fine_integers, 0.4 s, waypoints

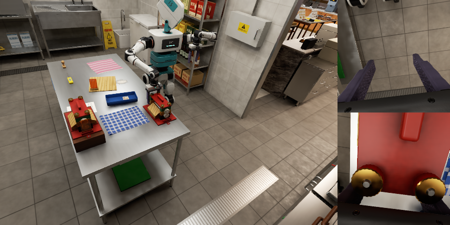R 538 -400 51, 1 0 -100, 0 -100 0, 82. L 372 125 266, 0 0 -100, -1 100 0, 80. Base. Camera 1658 -1068 1005, -62 47 -63, 54 84 10
53818,-40035,5123,31415,27,146,8250,37166,12492,26578,127,-31376,22,8029,0,0,0

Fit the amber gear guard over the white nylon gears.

53492,-40248,14486,31414,24,141,8250,37166,12493,26585,128,-31377,22,8029,0,0,0
